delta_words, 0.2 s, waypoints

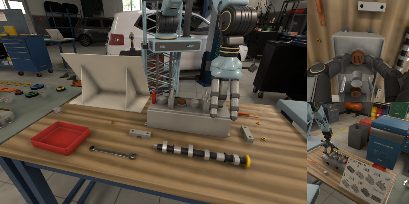R 251 272 519, -1 100 0, -23 0 -97, 28, tips 0 -27 176, 30 123 158, 0 24 178, -30 123 158. Base. Camera 394, 0 47 88, 100 0 0

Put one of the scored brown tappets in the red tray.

R up 2 close 16t500519493i500492506m500471488r500492506 B500500500
